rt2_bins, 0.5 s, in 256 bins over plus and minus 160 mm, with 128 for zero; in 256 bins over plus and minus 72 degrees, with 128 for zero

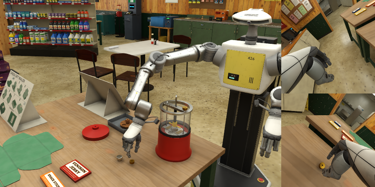R 808 -270 62, 0 0 -100, 100 1 0, 22, tips 14 24 134, 16 78 135, 7 47 80, -11 43 71. L 600 275 204, 0 0 -100, -99 -17 0, 30, tips 15 -27 134, 25 -73 135, 7 -74 135, -11 -44 71. Base. Camera 1569 411 794, -72 -59 -37, -64 77 0

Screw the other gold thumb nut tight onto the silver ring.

0 133 128 98 128 128 128 202 128 128 128 128 128 128 128 128 128 128 128 128 128 128 128 128 128 128 180 128 128 128 128 128 128 128 128 128 128 128 128 128 128 128
